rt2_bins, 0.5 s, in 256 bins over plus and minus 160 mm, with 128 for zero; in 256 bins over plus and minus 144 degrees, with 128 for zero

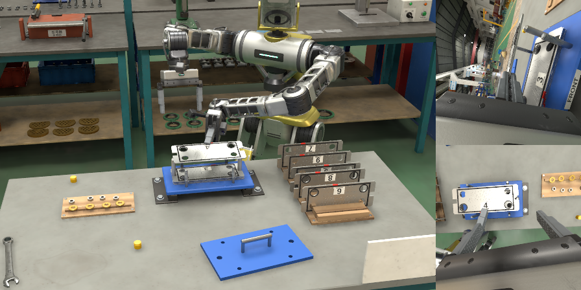R 608 -74 265, 22 17 -96, 74 -67 5, 110. L 568 -1 140, 94 31 -16, -13 -11 -98, 3. Base. Camera 2046 847 1002, -78 -43 -45, -48 88 1

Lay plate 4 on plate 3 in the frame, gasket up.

0 128 128 128 128 128 128 0 128 125 127 129 127 128 255 128 128 128
